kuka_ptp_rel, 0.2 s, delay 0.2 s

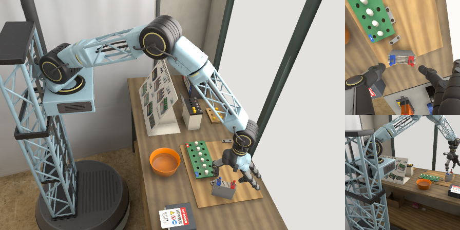R joints 33 57 -1 77 1 46 -9, 726 -446 167, 0 0 -100, 90 -43 0, 87, tips 0 -57 176, 30 125 157, 0 53 178, -30 121 160. Torso joints 657. Base. Camera 257 -1061 1168, 20 70 -68, 98 -21 8

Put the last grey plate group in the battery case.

PTP_REL {A1 0.01, A2 0.66, A3 0.00, A4 -0.21, A5 0.01, A6 -0.45, A7 -0.02}
GRIP(81.4)
SET_thumb({thumb_x 0.0, thumb_y 2.3, thumb_z 0.0})
SET_index({index_x 0.0, index_y 0.0, index_z 0.9})
SET_ring({ring_x 0.0, ring_y 1.1, ring_z -0.7})
